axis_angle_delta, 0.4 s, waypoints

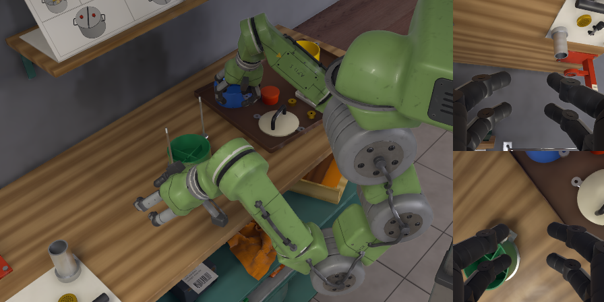R 551 -134 179, 40 -16 -90, -77 -59 -24, 38, tips 18 -27 147, 18 27 147, -18 27 147, -18 -27 147. L 420 321 277, 75 1 -66, -2 100 0, 35, tips 18 26 147, 18 -26 146, -18 -26 146, -18 26 146. Base. Camera -103 784 997, 45 -59 -67, -83 -56 -6

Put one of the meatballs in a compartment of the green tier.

right position: -6.9 -12.9 -4.6; rotation: 0.42 0.29 -0.86 28.0; gripper: 3.8; thumb: 0.0 0.0 0.0; index: 0.0 0.0 0.0; middle: 0.0 0.0 0.0; ring: 0.0 0.0 0.0
left position: 0.0 0.0 0.0; rotation: 0.67 0.44 0.60 0.1; gripper: 3.6; thumb: 0.0 0.1 0.0; index: 0.0 0.0 0.1; middle: 0.0 0.0 0.1; ring: 0.0 0.0 0.1
base: 0.0 0.0 0.0
